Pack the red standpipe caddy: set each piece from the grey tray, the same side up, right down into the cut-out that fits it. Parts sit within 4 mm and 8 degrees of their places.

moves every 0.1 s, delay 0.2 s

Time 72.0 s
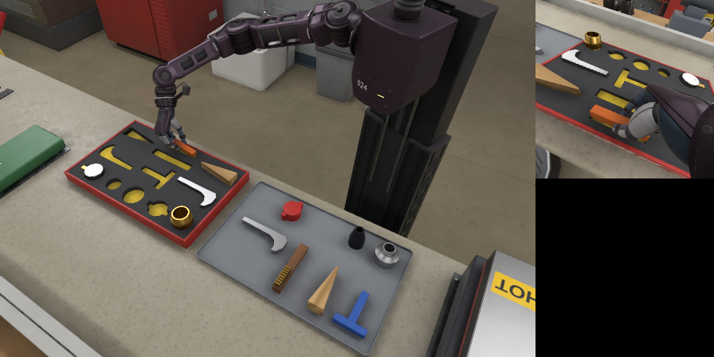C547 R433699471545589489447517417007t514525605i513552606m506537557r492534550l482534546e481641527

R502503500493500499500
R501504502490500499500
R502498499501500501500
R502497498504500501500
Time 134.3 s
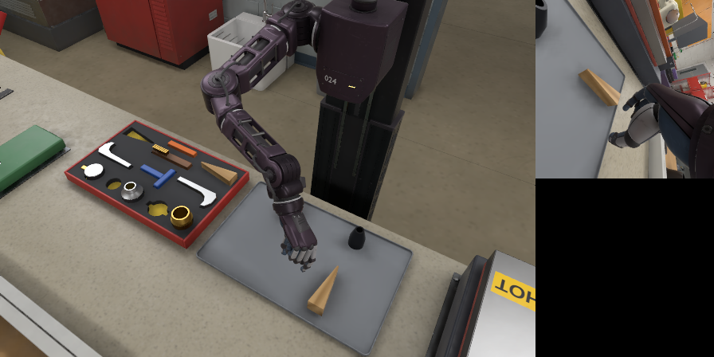C547 R514688365474594476569500427028t513511604i513568605m505536562r492534555l482533550e474635445

R528522487493489505500
R517521492495493503500
R507515497
hold
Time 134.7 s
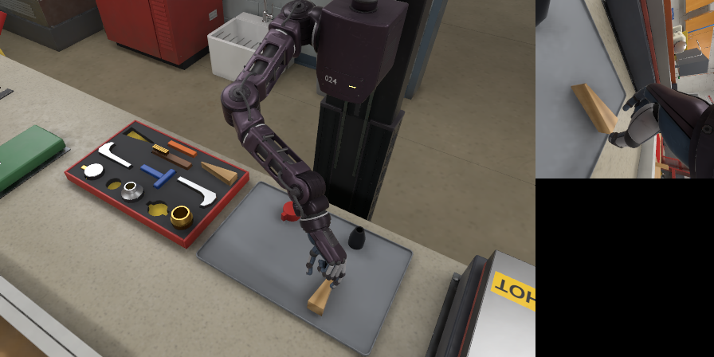C547 R529692356472587459583500444028t513511604i513568605m505536562r492534555l482533550e485640438

hold
R501500501
hold
hold
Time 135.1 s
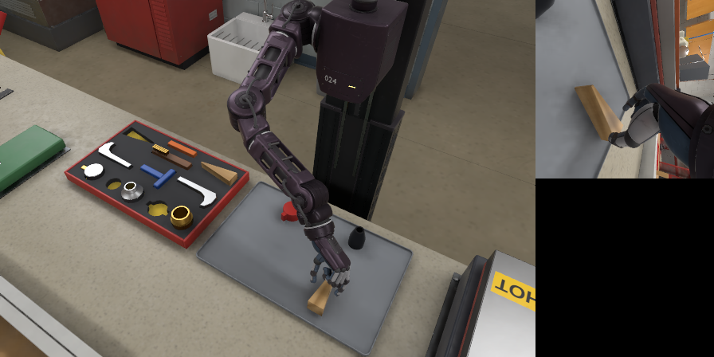C547 R532698355472585455585500447028t513511604i513568605m505536562r492534555l482533550e487642438

hold
hold
hold
R500500501
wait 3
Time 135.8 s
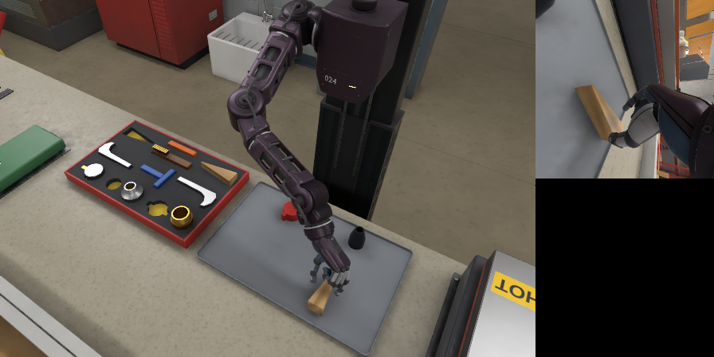C547 R532698355472585456585500447028t513511604i513568605m505536562r492534555l482533550e487642438

R501506500t500505500i500495500
R501512500
R501514500t500505500i500495500
R500511500t500504500i500495500
Rt500504500i500495500
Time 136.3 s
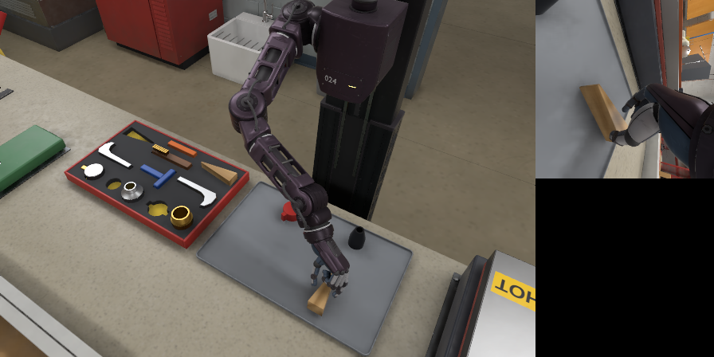C547 R532701354472585456585500447022t513515604i513564605m505536562r492534555l482533550e488644438

Rt500504500i500495500
Rt500504500i500495500
R501500501t500504500i500495500
Rt500504500i500495500
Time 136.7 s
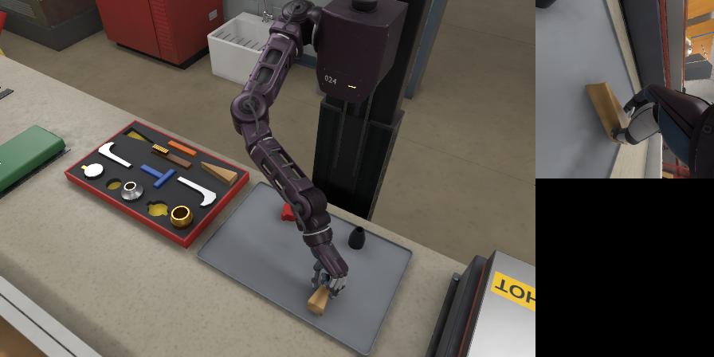C547 R532703354472585456585500447015t513519605i513558605m505536562r492534555l482533550e489646438

Rt500501499i500497499
Rt501506499i501493498m500500499r500500499l500500499
R500496500m500500497r500500497l501500498
R501490500t500507499
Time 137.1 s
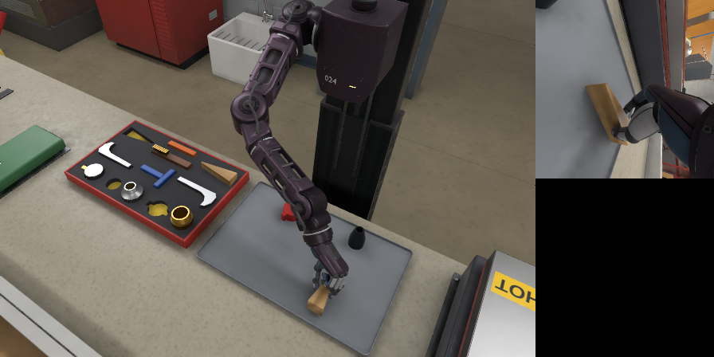C547 R532703355472585455585500447013t513521605i513556606m505536562r492534555l482533550e489646439

R499479503m500500497l501500498
R494466508500502500500m500500497r500500498l500500498e481479503
R485460516500505500500r500500498
R475464526500509500500
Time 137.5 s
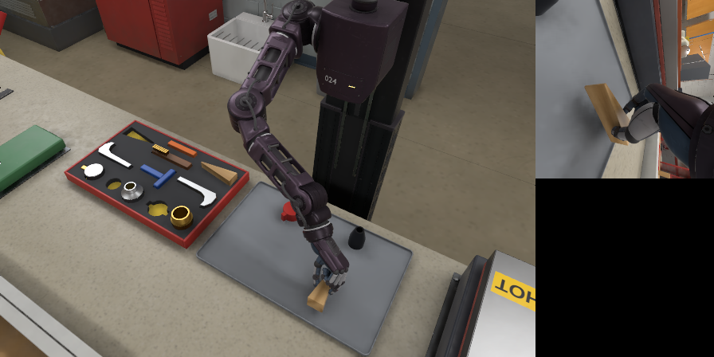C547 R531698355472585456585500447012t513521605i513556605m506536559r492534553l483533548e488644439

R467474534500511500500m500501498r499501498l500501499
R462483538500513501500
R461491540500513501500
R461496540500513501500
